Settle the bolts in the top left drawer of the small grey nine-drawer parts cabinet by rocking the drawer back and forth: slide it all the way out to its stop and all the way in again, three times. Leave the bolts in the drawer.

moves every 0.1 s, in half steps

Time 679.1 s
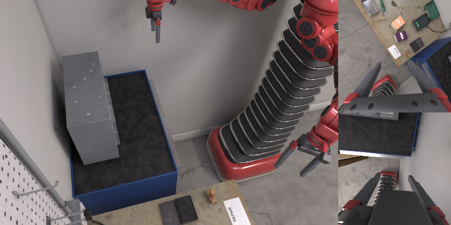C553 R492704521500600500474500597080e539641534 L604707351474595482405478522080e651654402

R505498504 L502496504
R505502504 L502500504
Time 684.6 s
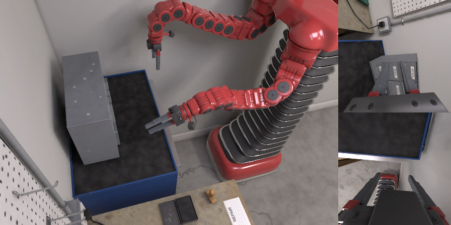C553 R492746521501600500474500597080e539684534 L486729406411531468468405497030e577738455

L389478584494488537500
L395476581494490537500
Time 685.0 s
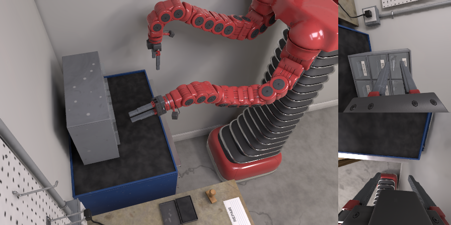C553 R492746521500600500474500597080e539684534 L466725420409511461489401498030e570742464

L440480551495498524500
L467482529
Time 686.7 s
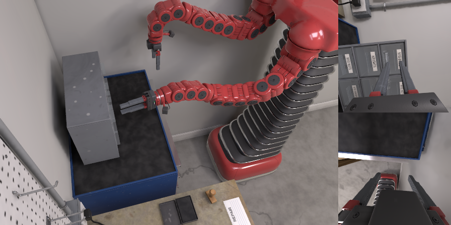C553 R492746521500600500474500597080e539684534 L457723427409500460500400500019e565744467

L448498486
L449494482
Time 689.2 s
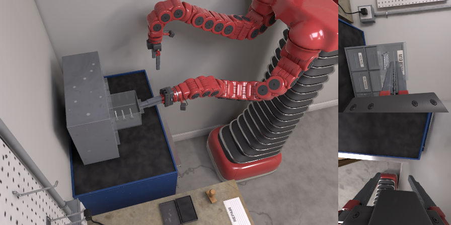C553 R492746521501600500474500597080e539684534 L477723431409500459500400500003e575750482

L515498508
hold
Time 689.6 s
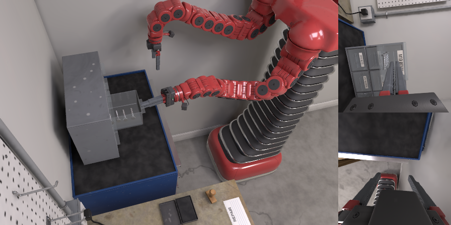C553 R492746521501600500474500597080e539684534 L478723431409500459500400500003e575750483

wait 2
L492498501
L473498498
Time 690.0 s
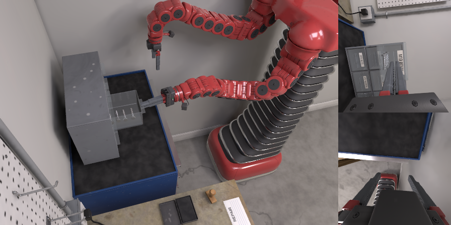C553 R492746521501600500474500597080e539684534 L478723431409500459500400500003e575750483

L444498491
L417498483
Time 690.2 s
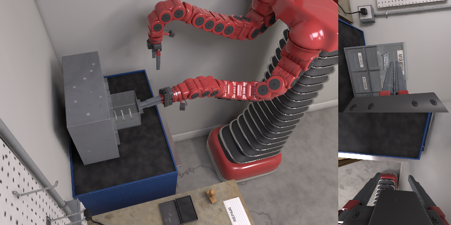C553 R492746521500600500474500597080e539684534 L475723431409500458500400500003e574750480

L399498478500502500500
L392498475
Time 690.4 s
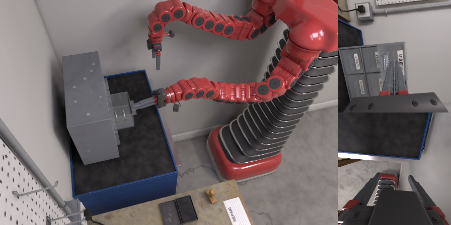C553 R492746521500600500474500597080e539684534 L467723428409500458500400500003e570748474

L401498477
L414498480
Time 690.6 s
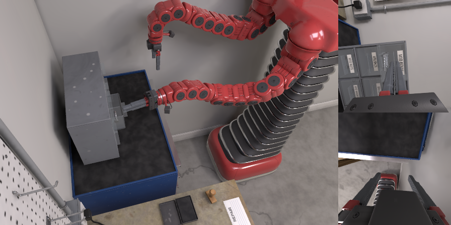C553 R492746521500600500474500597080e539684534 L458723426409500458500400500003e564744468

L435498486
L454498492
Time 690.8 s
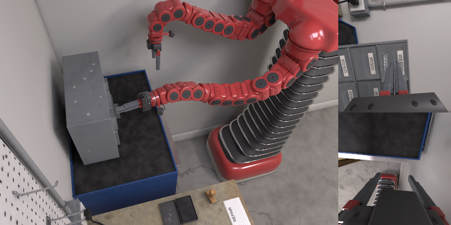C553 R492746521500600500474500597080e539684534 L452723424409500459500400500003e560740465

L473498498
L484496500
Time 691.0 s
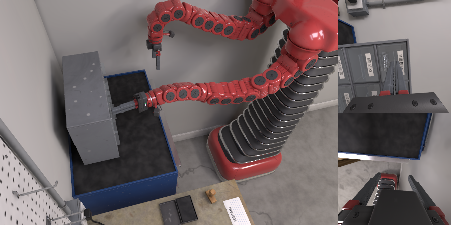C553 R492746521500600500474500597080e539684534 L449723424409500459500400500003e558737463

L493498502
hold
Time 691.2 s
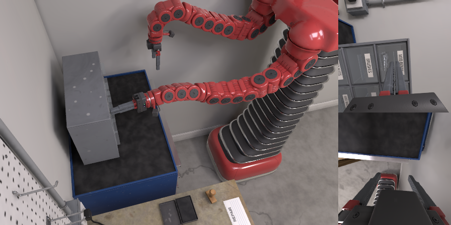C553 R492746521500600500474500597080e539684534 L448723423409500459500400500003e558736463

L512498508
L529498515
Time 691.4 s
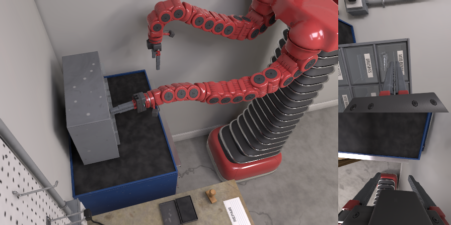C553 R492746521500600500474500597080e539684534 L448723423409500459500400500003e558736463

L558498524
L584498531
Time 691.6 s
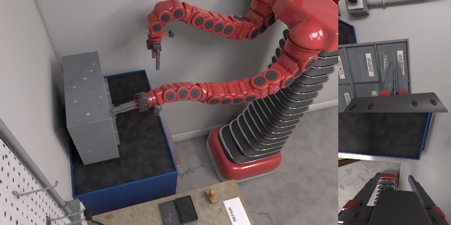C553 R492746521501600500474500597080e539684534 L450723424409500459500400500003e560739464

L606498537
L612498539
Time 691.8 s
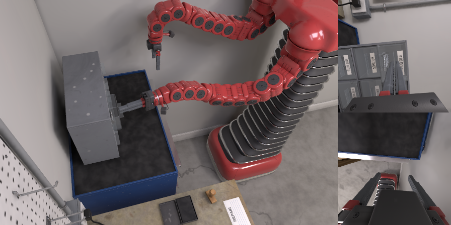C553 R492746521501600501474500597080e539684534 L457723425409500458500400500003e565744468

L604498536
L589498532
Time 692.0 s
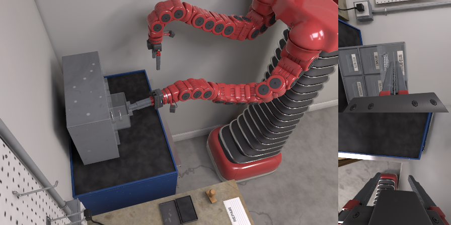C553 R492746521501600501474500597080e539684534 L468723428409500458500400500003e570747474

L568498525
L548498521
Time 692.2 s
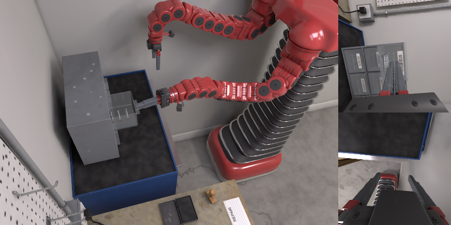C553 R492746521501600500474500597080e539684534 L474723430409500458500400500003e574749480

L531498516
L521498513
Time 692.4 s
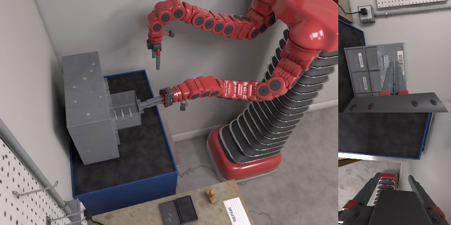C553 R492746521501600500474500597080e539684534 L477723431409500459500400500003e575749482

L512498511
hold
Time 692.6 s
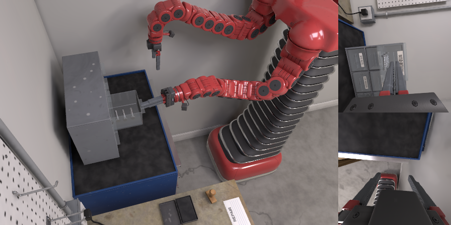C553 R492746521501600500474500597080e539684534 L478723431409500459500400500003e576749483

L490498505
L473498500
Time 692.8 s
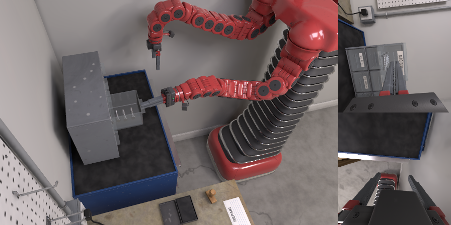C553 R492746521501600500474500597080e539684534 L478723431409500459500400500003e576749483

L443498492
L417498486
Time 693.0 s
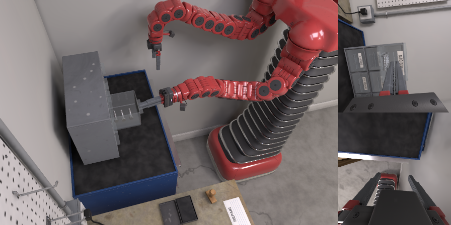C553 R492746521500600500474500597080e539684534 L475723430409500458500400500003e574749480

L400498481
L391498479
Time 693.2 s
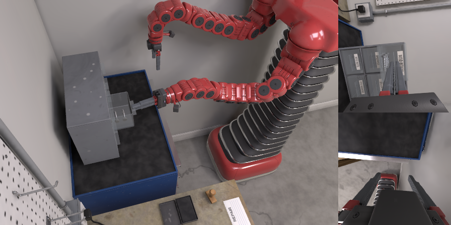C553 R492746521500600501474500597080e539684534 L467723428409500458500400500003e570747474

L400498481
L411498483
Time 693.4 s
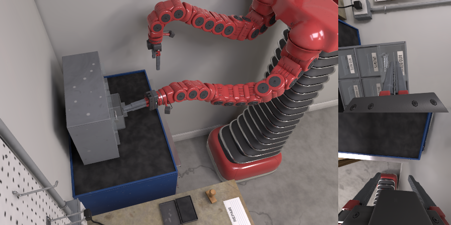C553 R492746521500600501474500597080e539684534 L461723426409500458500400500003e565744468

L434498490
L454498495
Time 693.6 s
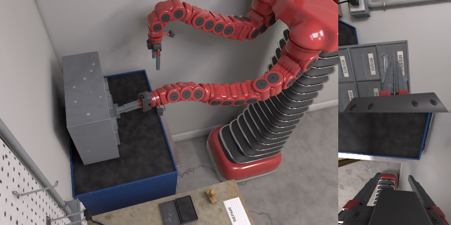C553 R492746521500600500474500597080e539684534 L452723424409500459500400500003e561739464

L473498500
L483498504
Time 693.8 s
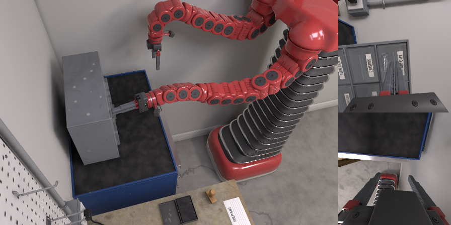C553 R492746521500600500474500597080e539684534 L450723423409500459500400500003e559737463

L490498505500500500500
L496498507
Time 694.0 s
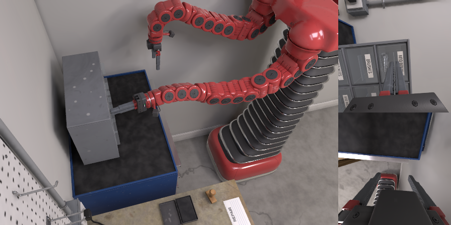C553 R492746521500600500474500597080e539684534 L448723423409500459500400500003e558736463

L511498512
L530498518
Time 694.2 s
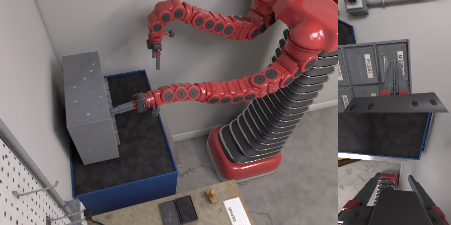C553 R492746521500600500474500597080e539684534 L448723423409500459500400500003e558736463

L557498529
L583498536
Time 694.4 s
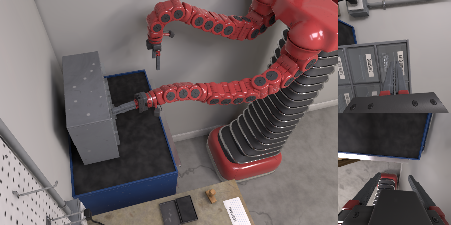C553 R492746521501600500474500597080e539684534 L450723423409500458500400500003e560739464

L605498541
L609498542
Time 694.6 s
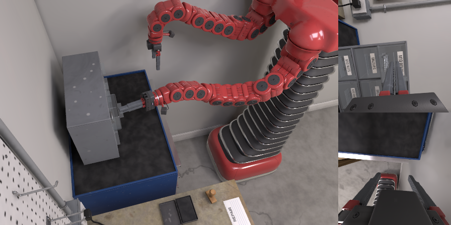C553 R492746521501600501474500597080e539684534 L457723425409500458500400500003e565744468

L603498540
L589498535
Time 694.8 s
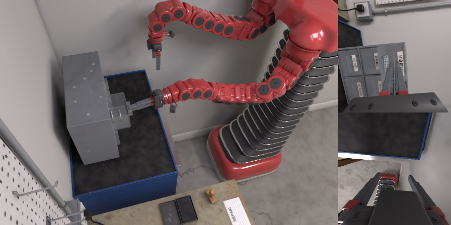C553 R492746521501600501474500597080e539684534 L468723428409500458500400500003e570747474

L567498530
L547498525
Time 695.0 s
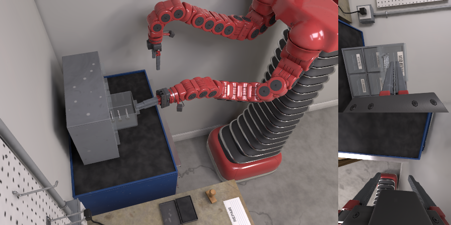C553 R492746521501600501474500597080e539684534 L474723429409500458500400500003e574748480

Re497498503 L528498519e510512522
L518498516e502512513
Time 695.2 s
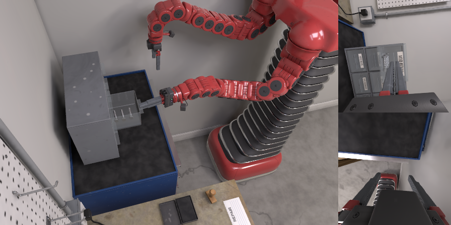C553 R492746521501600500474500597080e539684534 L477723430409500458500400500003e576749482

L511498515
hold
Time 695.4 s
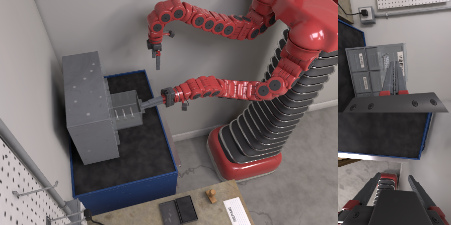C553 R492746521500600500474500597080e539684534 L478723430409500458500400500003e576750483

L491498511
L472498505
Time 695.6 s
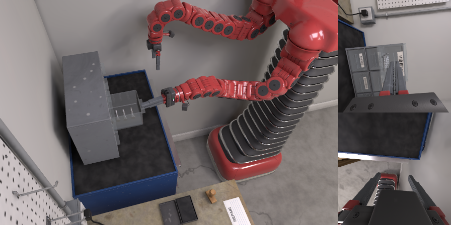C553 R492746521500600500474500597080e539684534 L478723431409500458500400500003e576750483

L442498497
L416498490
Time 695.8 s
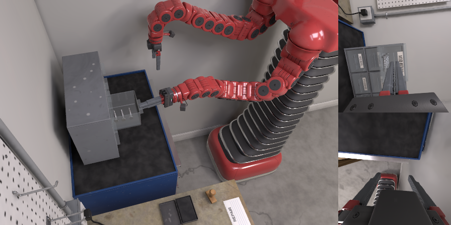C553 R492746521500600500474500597080e539684534 L476723430409500458500400500003e574750480

L398498486
L390498483
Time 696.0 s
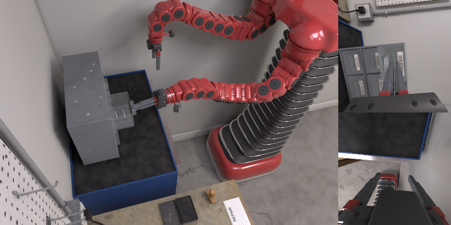C553 R492746521500600501474500597080e539685534 L467723428409500458500400500003e570748474

L397498484
L410498488
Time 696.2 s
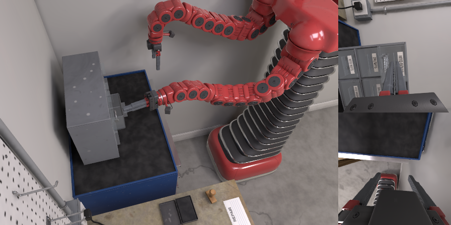C553 R492746521500600501474500597080e539685534 L459723425409500458500400500003e565744468

L433498495
L453498499
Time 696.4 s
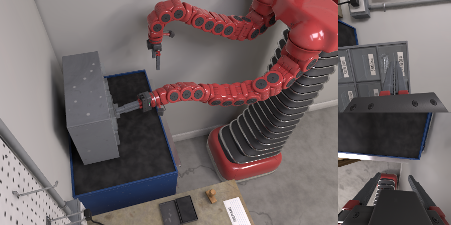C553 R492746521500600500474500597080e539685534 L454723424409500458500400500003e561740464

L470498503
L482498505
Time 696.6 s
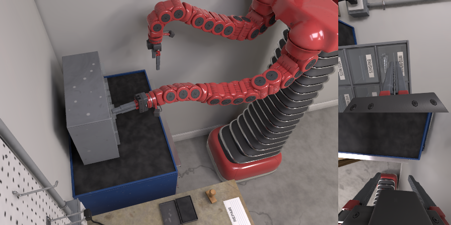C553 R492746521500600500474500597080e539685534 L449723423409500458500400500003e559737463

L489498509
L494498510
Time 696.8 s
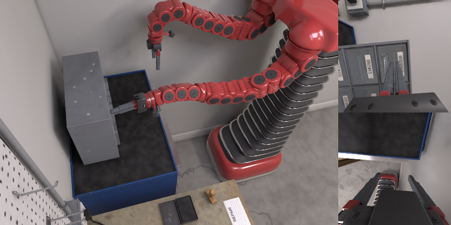C553 R492746521500600500474500597080e539685534 L448723422409500458500400500003e558736463

hold
hold
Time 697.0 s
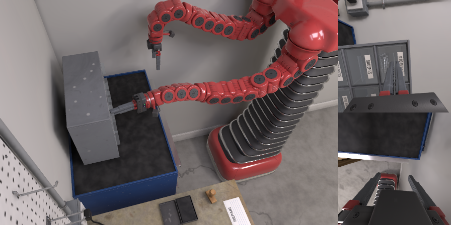C553 R492746521500600500474500597080e539685534 L448723422409500458500400500003e557736463

hold
L500498503500500500500
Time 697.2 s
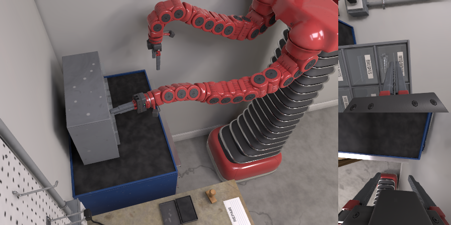C553 R492746521500600501474500597080e539684534 L448723422409500458500400500003e558736463

hold
hold
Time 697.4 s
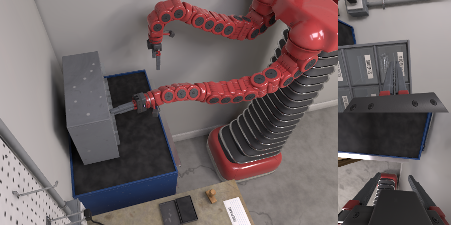C553 R492746521500600500474500597080e539684534 L448723422409500458500400500003e557736463

hold
L502498501
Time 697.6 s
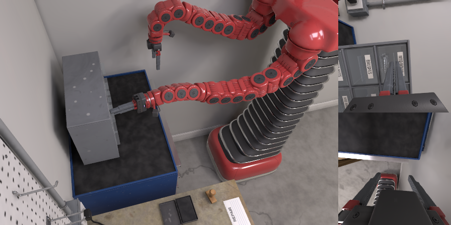C553 R492746521501600500474500597080e539684534 L448723422409500458500400500003e558736463

hold
hold
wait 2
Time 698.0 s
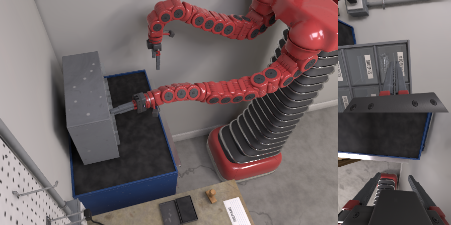C553 R492746521500600500474500597080e539684534 L448723422409500458500400500003e558736463

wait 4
L503498500500500500513
hold
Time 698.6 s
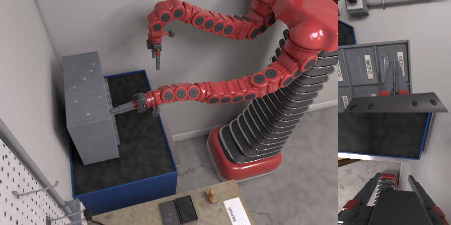C553 R492746521501600500474500597080e539684534 L448723422409500458500400500004e558736463

hold
L504494501
